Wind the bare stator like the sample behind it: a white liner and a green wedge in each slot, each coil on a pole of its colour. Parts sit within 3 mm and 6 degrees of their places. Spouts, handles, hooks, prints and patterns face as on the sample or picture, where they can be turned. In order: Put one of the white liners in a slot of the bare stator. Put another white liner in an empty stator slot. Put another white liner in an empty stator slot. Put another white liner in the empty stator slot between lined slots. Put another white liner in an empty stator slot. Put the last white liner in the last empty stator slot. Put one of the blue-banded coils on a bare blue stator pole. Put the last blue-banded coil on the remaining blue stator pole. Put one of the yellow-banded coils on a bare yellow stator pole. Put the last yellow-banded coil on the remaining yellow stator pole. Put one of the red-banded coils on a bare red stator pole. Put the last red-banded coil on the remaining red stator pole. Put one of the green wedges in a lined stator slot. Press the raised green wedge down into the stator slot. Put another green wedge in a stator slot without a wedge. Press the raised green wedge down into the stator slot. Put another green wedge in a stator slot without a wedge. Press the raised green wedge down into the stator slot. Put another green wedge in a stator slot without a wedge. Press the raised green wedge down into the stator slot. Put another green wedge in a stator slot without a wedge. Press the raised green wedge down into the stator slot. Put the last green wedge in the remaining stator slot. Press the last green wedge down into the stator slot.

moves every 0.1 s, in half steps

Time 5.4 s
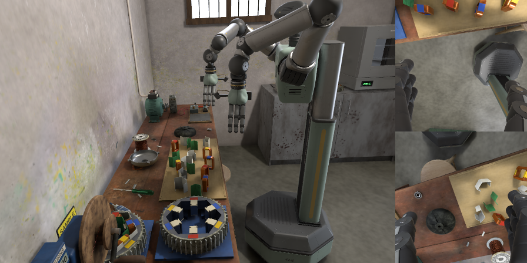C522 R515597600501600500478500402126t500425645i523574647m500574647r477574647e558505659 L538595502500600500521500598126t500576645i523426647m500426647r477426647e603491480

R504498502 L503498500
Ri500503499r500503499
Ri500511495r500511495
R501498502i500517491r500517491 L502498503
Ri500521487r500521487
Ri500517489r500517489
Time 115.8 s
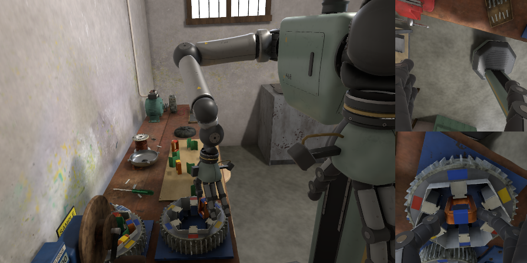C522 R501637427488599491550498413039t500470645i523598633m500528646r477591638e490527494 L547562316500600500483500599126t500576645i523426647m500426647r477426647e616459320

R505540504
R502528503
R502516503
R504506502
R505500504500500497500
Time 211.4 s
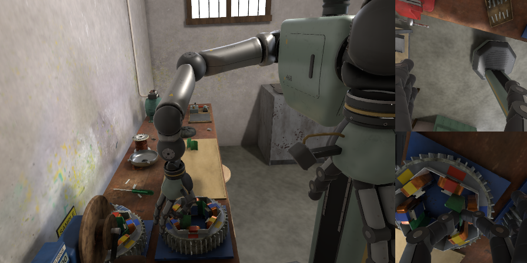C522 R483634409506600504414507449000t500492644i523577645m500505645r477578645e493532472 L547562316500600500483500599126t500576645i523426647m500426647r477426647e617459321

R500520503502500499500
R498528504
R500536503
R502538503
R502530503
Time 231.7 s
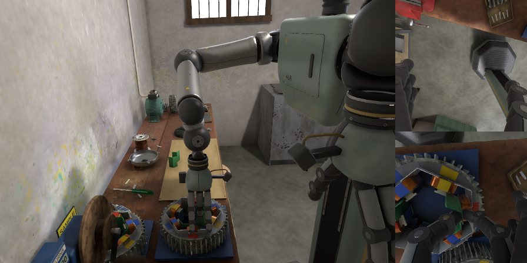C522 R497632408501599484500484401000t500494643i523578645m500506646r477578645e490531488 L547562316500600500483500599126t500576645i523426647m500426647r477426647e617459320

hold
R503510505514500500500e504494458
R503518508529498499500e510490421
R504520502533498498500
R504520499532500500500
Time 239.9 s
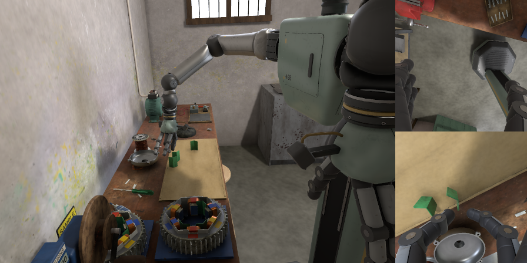C522 R462636527496599488462488408016t500482645i523603629m500516646r477602629e522522563 L547562316500600500483500599126t500576645i523426647m500426647r477426647e617459320

R499528506
R501520502501502502500
hold
R502502499
R502498499
hold
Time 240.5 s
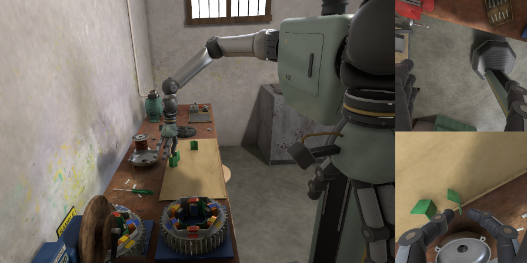C522 R462640528495599489460488409016t500482645i523603629m500516646r477602629e521525562 L547562316500600500483500599126t500576645i523426647m500426647r477426647e617459320

hold
hold
R502498499
hold
hold
R502498499
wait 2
R503512500498502501500
R503526500498504501500
R503530500
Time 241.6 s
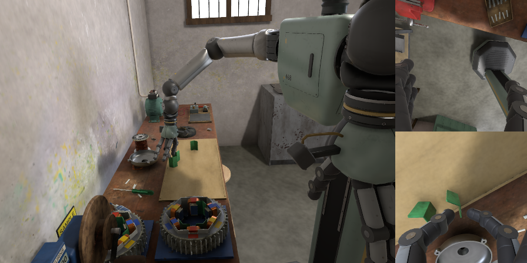C522 R462642527495599488459487410016t500482645i523603629m500516646r477602629e520526562 L547562316500600500483500599126t500576645i523426647m500426647r477426647e617459320

R500522500e487508489
R502512499e493502493
Re498498497
hold
hold
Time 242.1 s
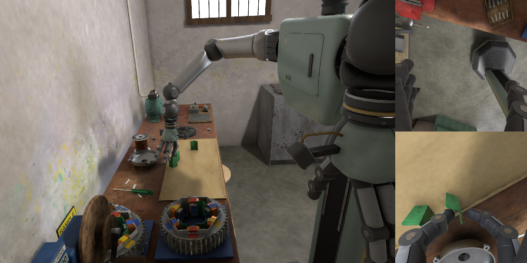C522 R462646527495599488459487410016t500482645i523603629m500516646r477602629e519527561 L547562316500600500483500599126t500576645i523426647m500426647r477426647e617459320

Rt500503500m500499500
Rt500506500m500495500
hold
Rt500506500m500495500
Rt500506500m500495500
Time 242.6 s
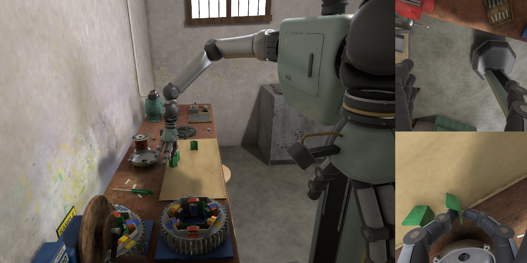C522 R462646527495599488459487410006t500488645i523603629m500511647r477602629e519527561 L547562316500600500483500599126t500576645i523426647m500426647r477426647e617459320

Rt500506500m500495500
Rt500506500m500495500
Rt500502500m500497500
Rt500512493i500498502m500481490r500499501
Rt500524485i500495504m500464475r500497503
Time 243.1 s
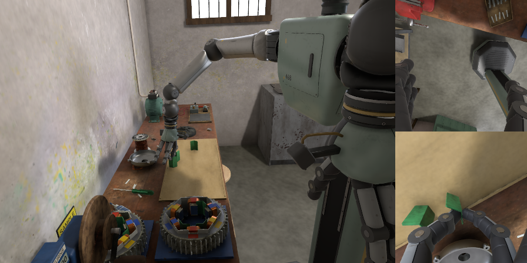C522 R462646527495599488459487410000t500492645i523603629m500508647r477602629e519527561 L547562316500600500483500599126t500576645i523426647m500426647r477426647e617459320

Rt500532477i500493506m500456462r500494505
Rt500530479i500494505r500494505
Rt500530479i500494505m500456463r500494505
Ri500494505r500494505
Ri500493505r500493505
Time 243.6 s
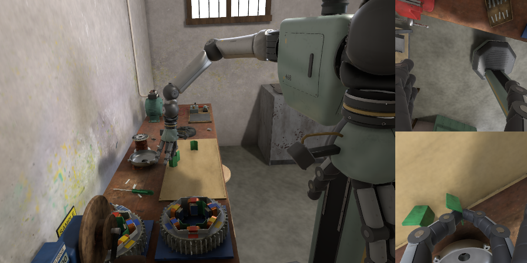C522 R462646527495599488459487410000t500494644i523594637m500507646r477595635e519527561 L547562316500600500483500599126t500576645i523426647m500426647r477426647e617459320

R503496500r500493504
R503490500r500493504
R501480502i500497502r500493504
R500464500r500493504
R502450499r500493504
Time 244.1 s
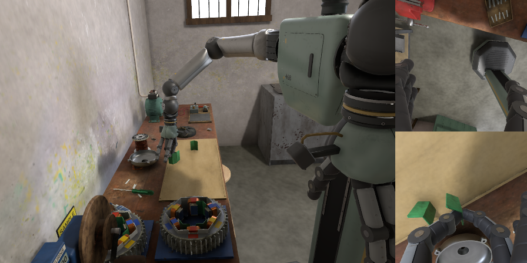C522 R462642527494599488459487410000t500494644i523588641m500507646r477584642e520525562 L547562316500600500483500599126t500576645i523426647m500426647r477426647e617459320

R503434498t500529480r500493503
R505422494500498500500
R514422468500484500500
R526434440500470500500e499472498
R534454417500462500500e485474489
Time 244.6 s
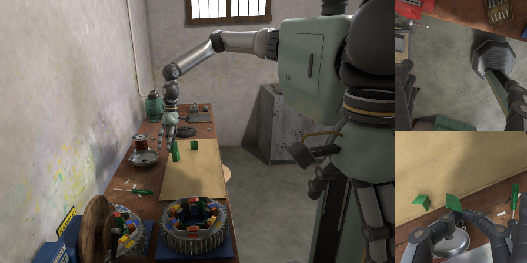C522 R466622518495599487473486405000t500494644i523587641m500507646r477577645e524518565 L547562317500600500483500599126t500576645i523426647m500426647r477426647e617460320

R539478406499462498500
R541490399499462498500
R542498401500462500500
R541500402500462500500e453492455
R542500401499460498500
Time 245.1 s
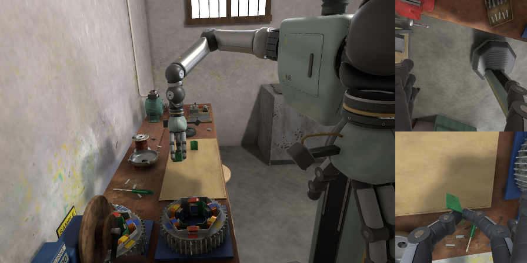C522 R476620494500599487505487401000t500494644i523587641m500507646r477577645e515515557 L547562316500600500483500599126t500576645i523426647m500426647r477426647e616459320

R541498399497460500500
R541498399497462500500
R540498400500462500500
R542498401500462500500e449496421
R542498401497462500500e454492418
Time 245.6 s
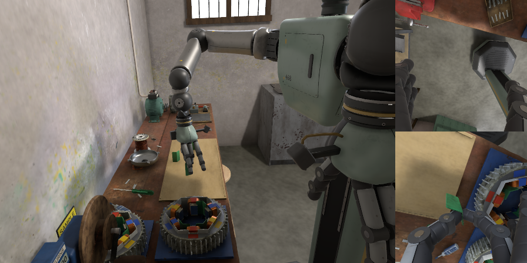C522 R488620464506599487544486411000t500494644i523587641m500507646r477577645e501515539 L547562316500600500483500599126t500576645i523426647m500426647r477426647e617460321

R541498402497462500500
R541498402500462500500
R542500401500462500500
R541500402497462500500
R540500405497462500500e480500399
